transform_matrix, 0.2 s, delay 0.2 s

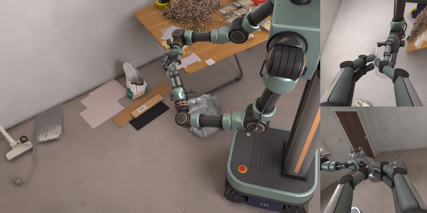R 557 -33 771, -5 100 -2, 95 4 -30, 0, tips 0 -9 145, 12 4 144, -12 4 144. L 522 12 796, 42 -82 38, 3 -41 -91, 0, tips 0 10 146, 12 -4 144, -12 -4 144. Camera 146 1086 1853, 27 -61 -75, -95 -29 -10
right matrix: 0.301 0.952 -0.049 0.557 0.033 0.041 0.999 -0.033 0.953 -0.303 -0.020 0.771; gripper: 0.000; thumb: 0.000 -0.009 0.145; index: 0.012 0.004 0.144; middle: -0.012 0.004 0.144
left matrix: -0.906 0.026 0.422 0.522 -0.394 -0.411 -0.822 0.012 0.152 -0.911 0.383 0.796; gripper: 0.000; thumb: 0.000 0.010 0.146; index: 0.012 -0.004 0.144; middle: -0.012 -0.004 0.144

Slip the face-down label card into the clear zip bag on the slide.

right matrix: -0.083 0.995 -0.052 0.550 -0.039 0.049 0.998 -0.033 0.996 0.085 0.034 0.778; thumb: 0.000 -0.008 0.145; index: 0.012 0.002 0.143; middle: -0.012 0.003 0.143
left matrix: -0.906 0.025 0.422 0.509 -0.394 -0.411 -0.822 0.012 0.153 -0.911 0.383 0.802; thumb: 0.000 0.007 0.145; index: 0.012 -0.002 0.143; middle: -0.012 -0.002 0.143
